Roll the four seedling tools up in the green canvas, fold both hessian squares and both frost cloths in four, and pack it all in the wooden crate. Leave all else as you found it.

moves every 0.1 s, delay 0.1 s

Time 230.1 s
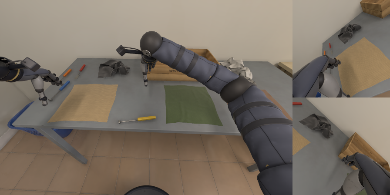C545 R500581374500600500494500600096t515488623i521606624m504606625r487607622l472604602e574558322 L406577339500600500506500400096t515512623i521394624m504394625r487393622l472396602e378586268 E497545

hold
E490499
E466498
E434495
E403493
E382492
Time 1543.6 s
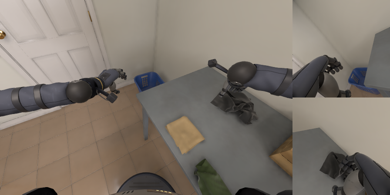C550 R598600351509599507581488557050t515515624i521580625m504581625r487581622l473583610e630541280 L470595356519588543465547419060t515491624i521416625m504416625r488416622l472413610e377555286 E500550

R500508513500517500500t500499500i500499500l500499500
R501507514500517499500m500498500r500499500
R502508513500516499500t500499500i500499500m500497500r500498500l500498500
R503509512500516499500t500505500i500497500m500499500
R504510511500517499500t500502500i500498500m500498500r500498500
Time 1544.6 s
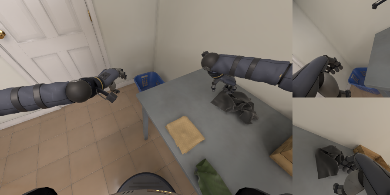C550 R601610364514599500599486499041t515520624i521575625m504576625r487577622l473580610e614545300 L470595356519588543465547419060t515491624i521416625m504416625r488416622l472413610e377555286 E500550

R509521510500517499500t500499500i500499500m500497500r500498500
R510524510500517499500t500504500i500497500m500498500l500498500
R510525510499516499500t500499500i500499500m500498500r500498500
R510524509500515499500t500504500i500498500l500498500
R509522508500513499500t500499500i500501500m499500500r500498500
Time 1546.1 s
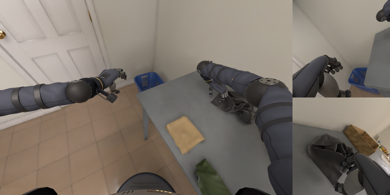C550 R610637371513599492586485451031t515524624i521570625m504571625r487571622l473573610e593565313 L470595356519588543465547419060t515491624i521416625m504416625r488416622l472413610e377555286 E500550

R502515499502499503500t500504499i500497499r500499500l500499500
R502511499503500503500t500499500i500499500
R502508499503500504500t500501500i500501500r500498500l500498500
R501506499502500504500t500499500i500500501m500498500
R500505500502500503500t500503500i500496500m500496500r500496500l500496500e503498499
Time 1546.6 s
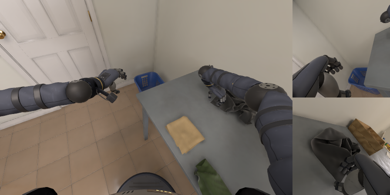C550 R611643371507600496587492451028t515526624i521569625m504570625r487569622l473571610e595568311 L470595356519588543465547419060t515491624i521416625m504416625r488416622l472413610e377555286 E500550

R498503501501500502500t500502500i500499500m499500500
R498501501t500507499i500497499m500499500r500495500l500495500
R497501501t501512497i500495498m500498499r500496500l500496500
R497501502i500495499
Rt501510497i500495499m500496499
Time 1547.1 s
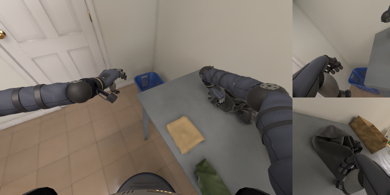C550 R610645372504600497587495451013t516536622i521563624m504566625r487563622l472565610e594567312 L470596357519588543465547419060t515491624i521416625m504416625r488416622l472413610e377555286 E500550

R499499501500500499500t501508497i500495499r500499500l500499500
R499499500m500497499r500498500l500498500
R499500500499500499500t500504499i500497499m500497499
R499500500m500498500r500498500l500498500
Rt500502500i500498500m500498500
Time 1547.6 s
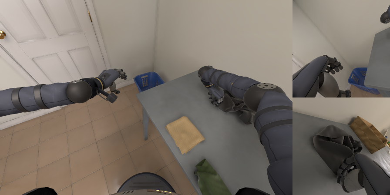C550 R610645372506600497587493451000t517545619i521558623m504561623r487561622l472563610e593568312 L470596357519588543465547419060t515491624i521416625m504416625r488416622l472413610e377555286 E500550

Rt499491505i500502502m500499502r500494500l500494500
R500499501t499492505m500498502l500494500
Rt499495503i500500501m500497501r500494500l500493499
Rt499502501i500497501m500495500r500494500l500494499
Rt500504500i500496500m500495500r500494500l500494500
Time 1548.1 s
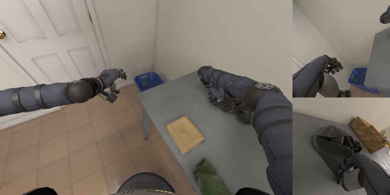C550 R609645372506600496587493451004t515539624i521559625m504558625r487553622l472555609e593568313 L470596357519588543465547419060t515491624i521416625m504416625r488416622l472413610e377555286 E500550

Rt500502500i500499500m500499500r500501499l500501500
R500500499499500498500t501508497i500496498m500497499r500500499l501501500
R500500499498500495500t501509497i500495499l501501500
R501500499496500493500t500504498i500498499m500499499r500501500l500501500
R501499500495500492500t500495500i500501500m500503500r500506500l500505500
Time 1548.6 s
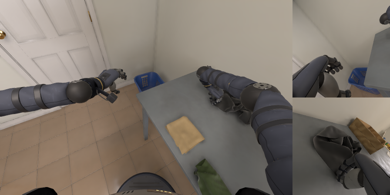C550 R610645372511599494586488451000t515545623i521555625m504553625r487551621l473553609e589569314 L470596357519588543465547419060t515491624i521416625m504416625r488416622l472413610e377555286 E500550

R501500500496500493500t500487501i500507500m500509501r501509500l500510500
R501500499496500494500t500491502i500504501m500505501r500507500l500507500
R502499498498500496500t500489501i500508500m500508500r500510500l499510500
R502500498i500504500m500504500r500506500l500505500
R504501498502500503500t499487500i500506500m500506500r500507500l500507500
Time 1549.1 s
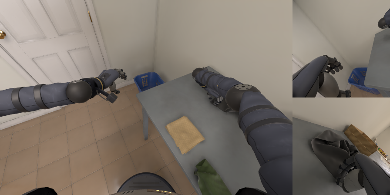C550 R611644371521597488585476452013t516534624i521562625m504563625r487563621l472565609e583572315 L470596357519588543465547419060t515491624i521416625m504416625r488416622l472413610e377555286 E500550

R503502498503500507500t499488500
R503503498506500511500t499489501
R502503499507500513500t500495501r500498500l500498500
R500503500505500509500t500503501i500497500m500499500
R498502501502500504500t501510499i500494499m500497500r500495500l500495500
